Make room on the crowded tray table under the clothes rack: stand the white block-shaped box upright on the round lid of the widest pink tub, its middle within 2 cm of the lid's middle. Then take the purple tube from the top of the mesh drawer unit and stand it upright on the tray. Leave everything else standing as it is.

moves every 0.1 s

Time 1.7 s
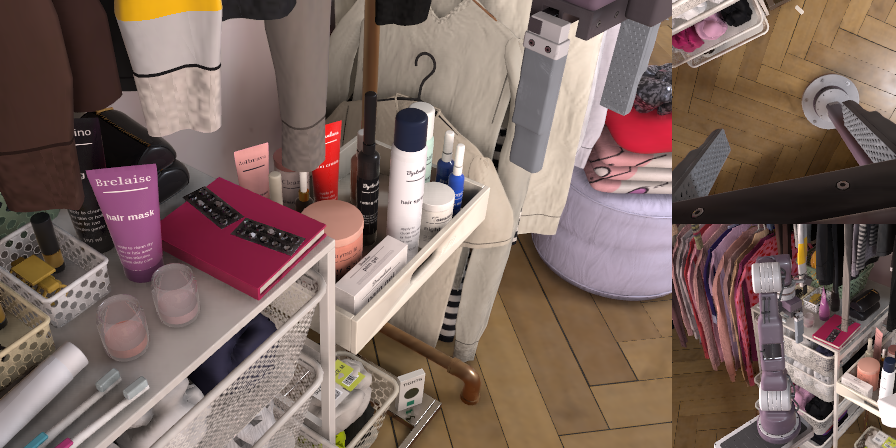C540 R548580375500600500574500567110e605488371

R500500500500500500460
R499502502500498500460
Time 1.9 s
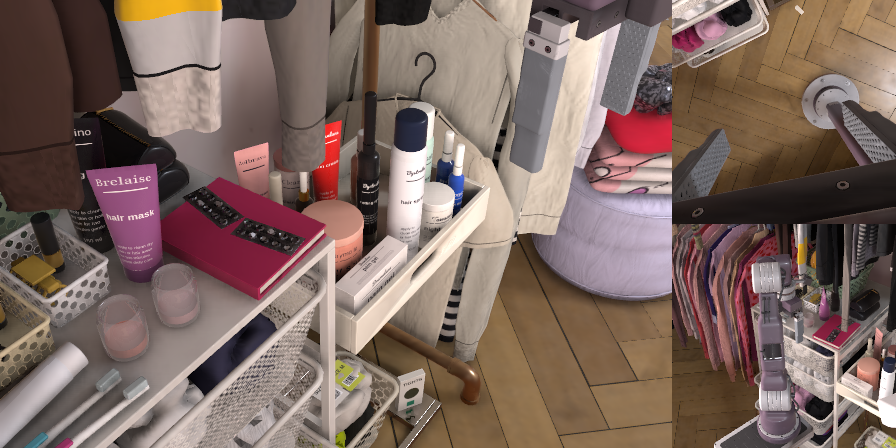C540 R548580375500600500574500567110e605488371

R497507505500496501460
R495513510500492501460
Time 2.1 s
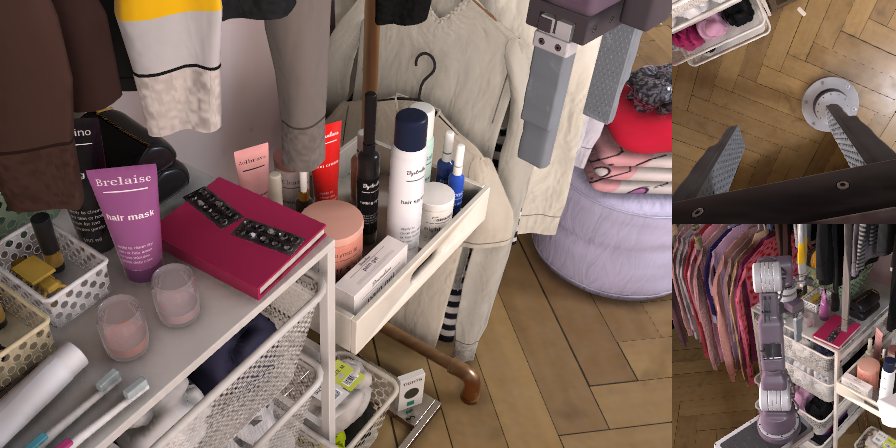C540 R547582376499600500571501570071e604488371

R493519515500487502462
R491523518500484502500
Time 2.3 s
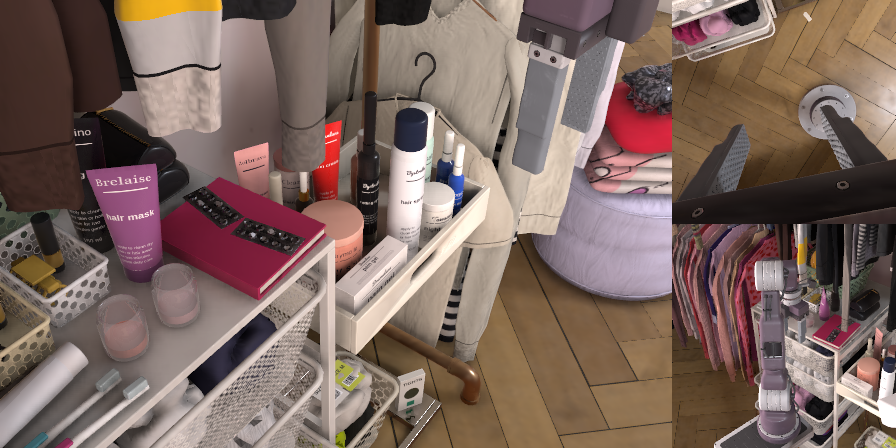C540 R546587380498600500563502578060e601489372

R490526520500482503500
R489527521500481503500
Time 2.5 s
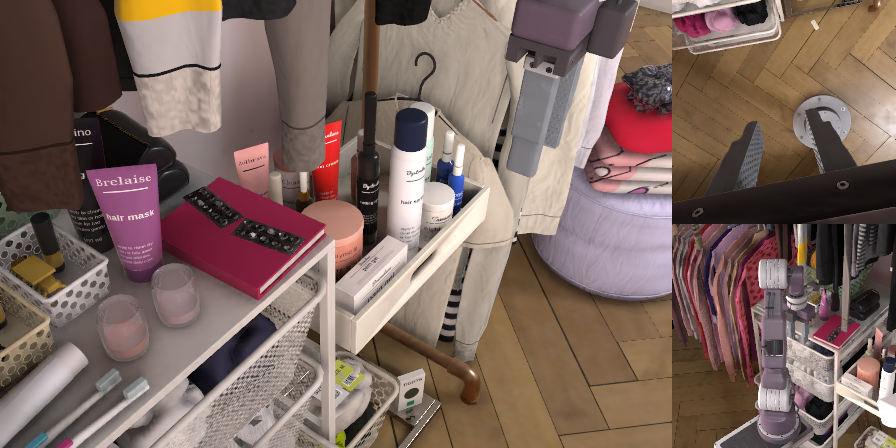C540 R543593384496600499552503586043e597490374

R489528522500481503500
R489528522500482503500
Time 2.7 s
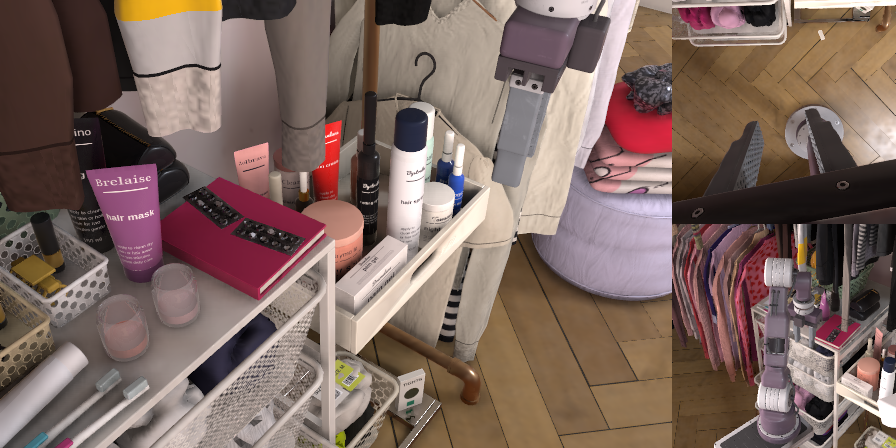C540 R541599389495600498539504592043e592492377

R490527521501482503500
R490527521501481503500
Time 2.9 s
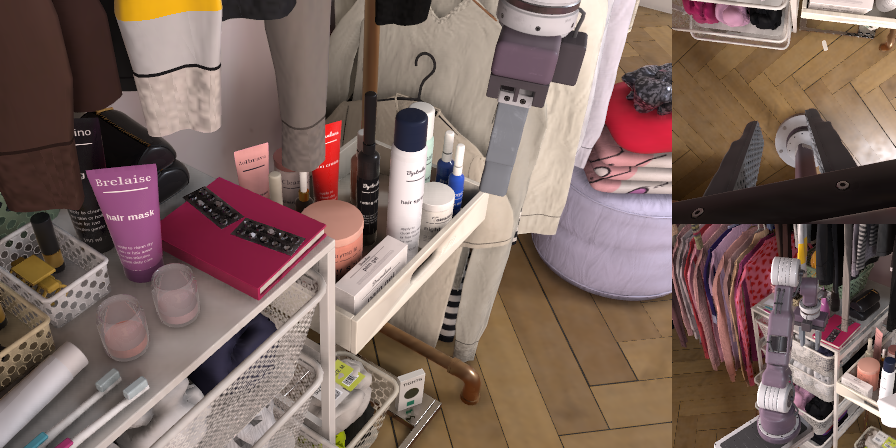C540 R539605394493600497525504597043e588495381

R489527522500481503500
R489527522500482503500
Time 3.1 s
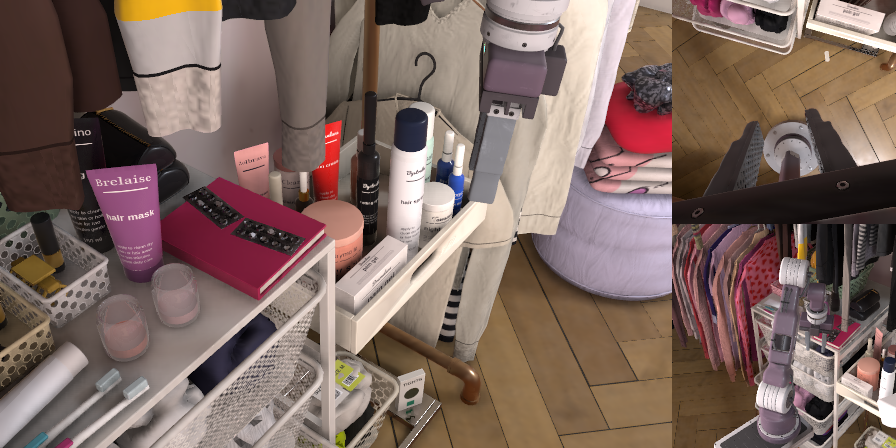C540 R536611398492600496512505599043e583498386

R489528521501481503500
R489528521500481503500
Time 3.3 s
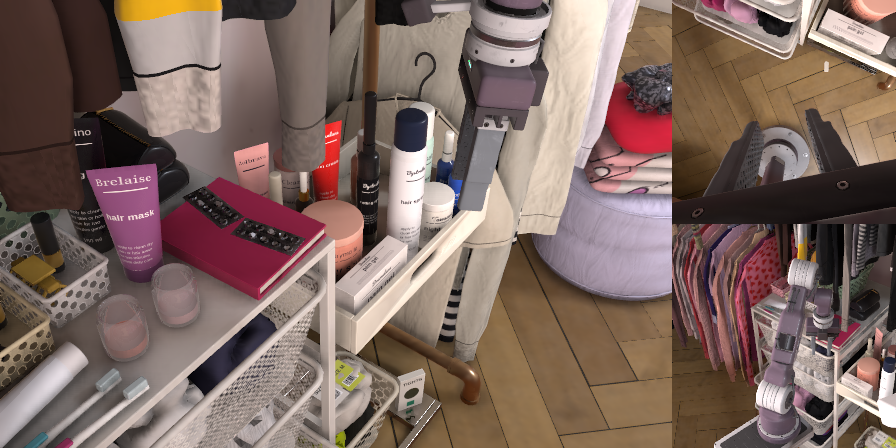C540 R534617403490599495497505600043e579502391

R488528521500482503500
R487528520500482503500
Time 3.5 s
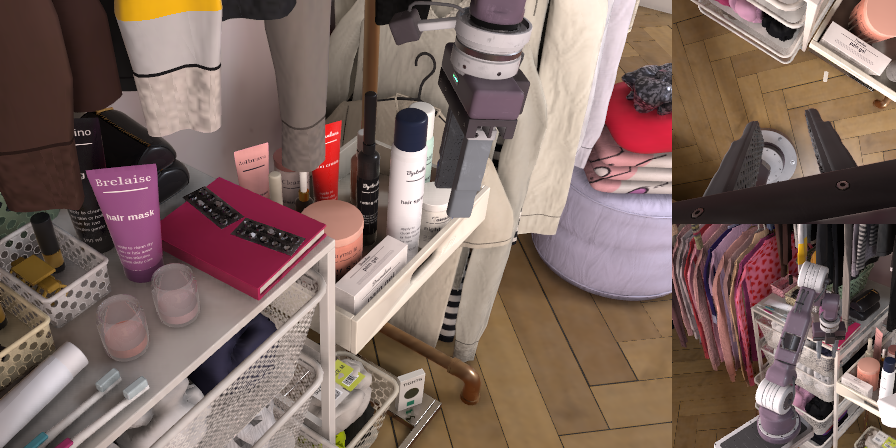C540 R531624407490599493483505598043e576507398

R486529520500481504500
R485530520501481504500
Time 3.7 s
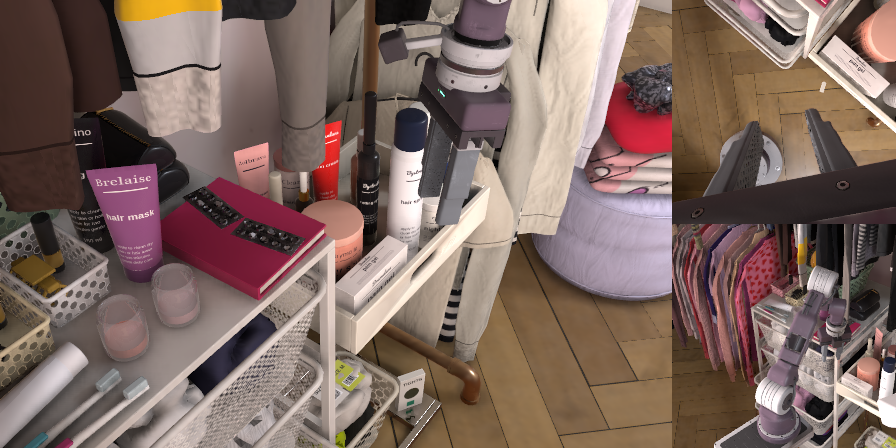C540 R528630412488599491469505595043e573513404

R483531519501481503500
R481531518500482503500
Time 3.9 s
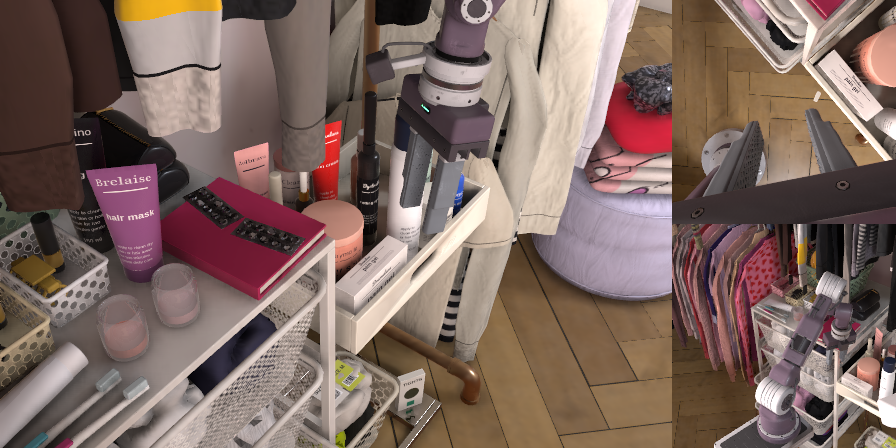C540 R524637416488599489456504589043e570520410

R480531518500482503500
R479533518501481503500
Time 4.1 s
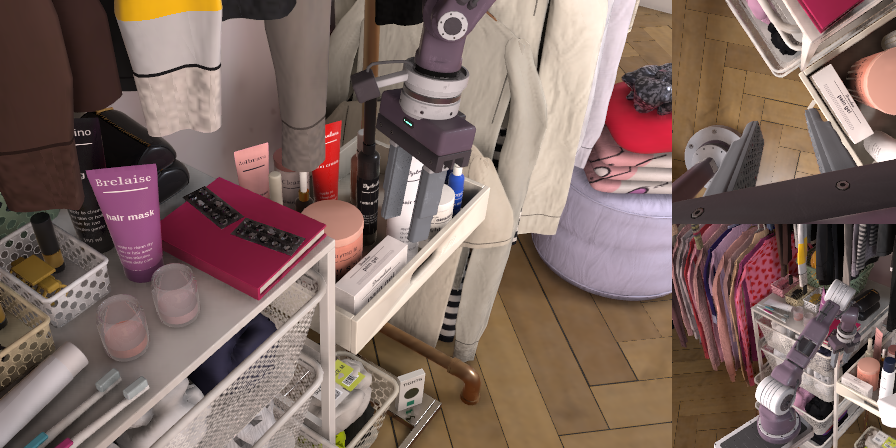C540 R520644420488598487443504582043e568528416

R478534517501482503500
R477533516500483503500
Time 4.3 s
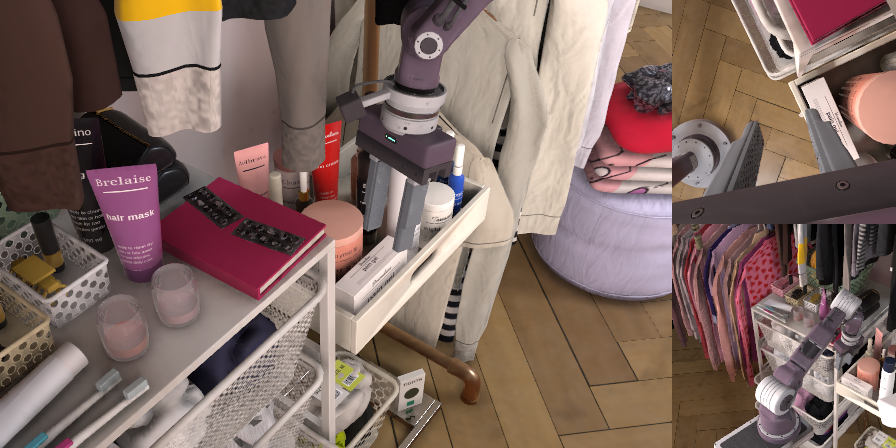C540 R515652423488598485432503574043e566538421

R478530514500483503500
R482524511501487503500
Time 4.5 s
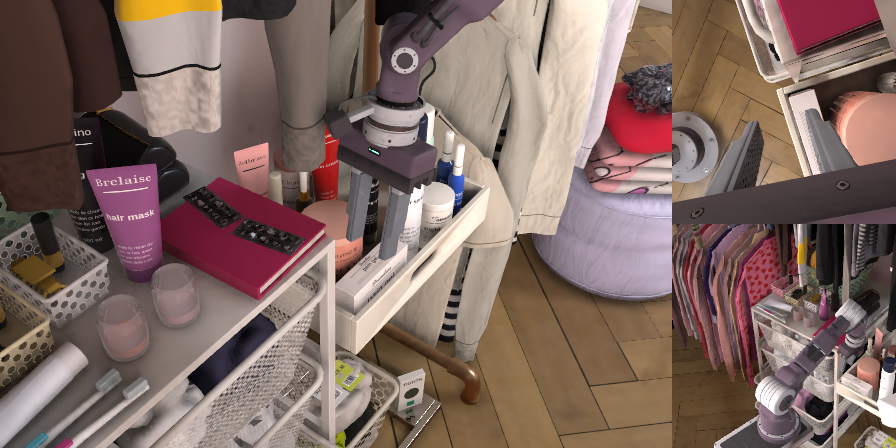C540 R511658426488598483424502565043e564548425

R488517508501491502500
R493509505
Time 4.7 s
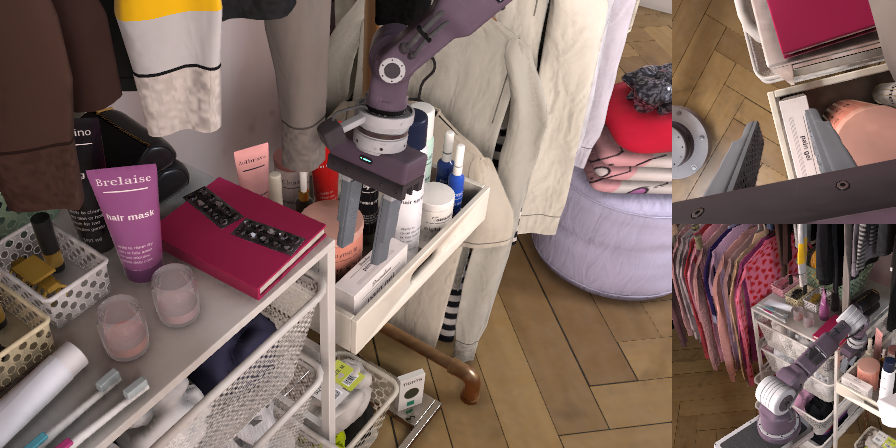C540 R509661428488598483420501561043e563554426

R497503502500499501500
hold
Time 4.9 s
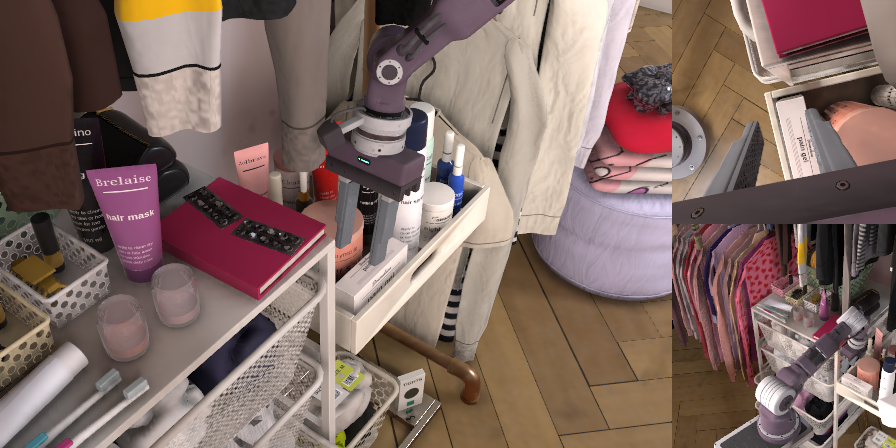C540 R508661428488598483420501560043e563556426

hold
hold
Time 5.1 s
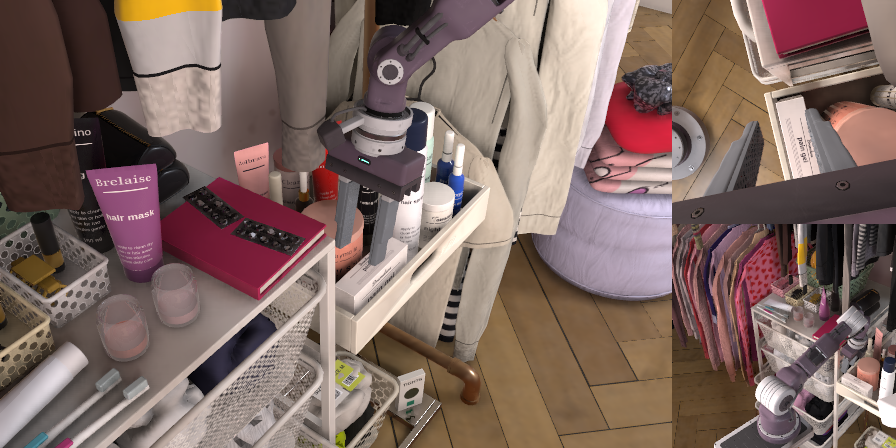C540 R508661428487598483420500560043e563556426

R499501500
R497506500
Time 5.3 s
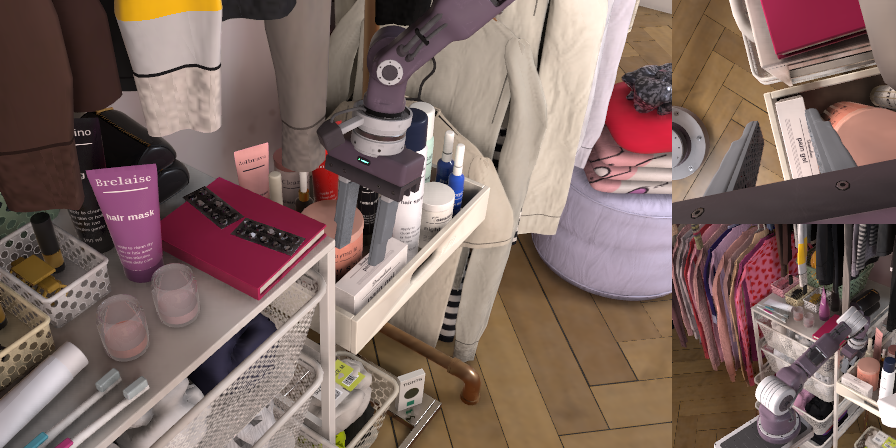C540 R508662428487598483420500560043e563556426

R494513500
R494523500
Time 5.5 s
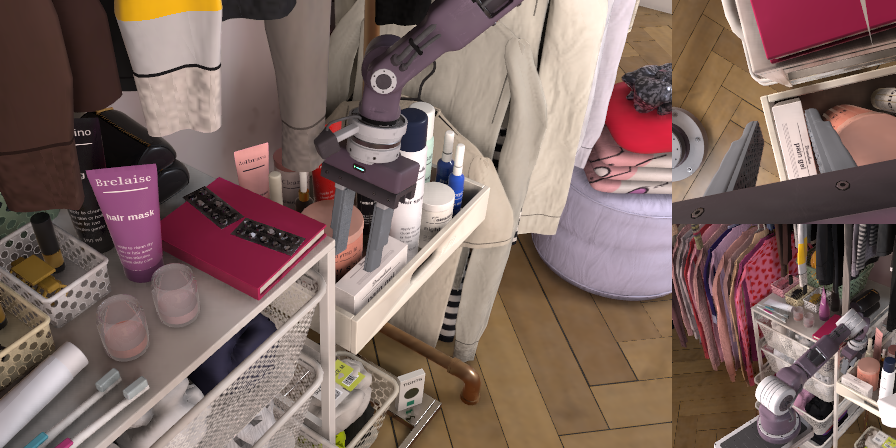C540 R507665428488598483420500560043e562559426

R496531500
R498530501
